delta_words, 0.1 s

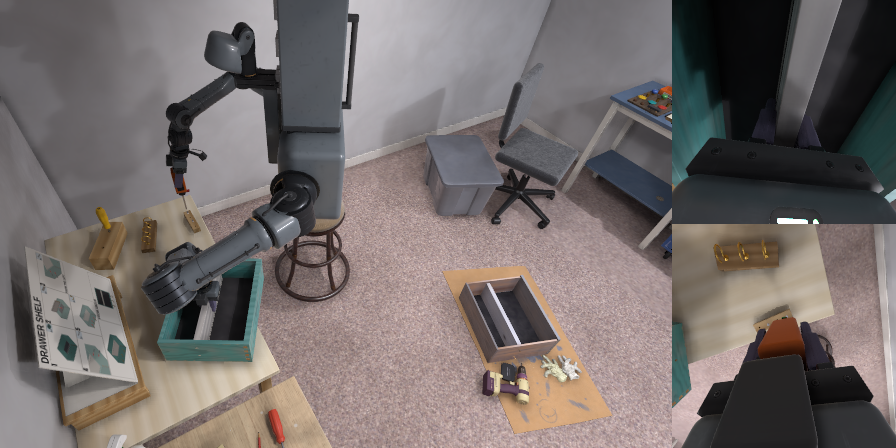R -576 1129 1285, -24 97 -9, -35 0 94, 46. L -371 1262 788, 0 100 1, 100 0 1, 24. Base. Camera 2222, 4 72 69, 100 -5 0

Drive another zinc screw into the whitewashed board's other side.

R up 1 close 10 L left 1 up 1 cw 5 tipright 1 close 24 B500500500
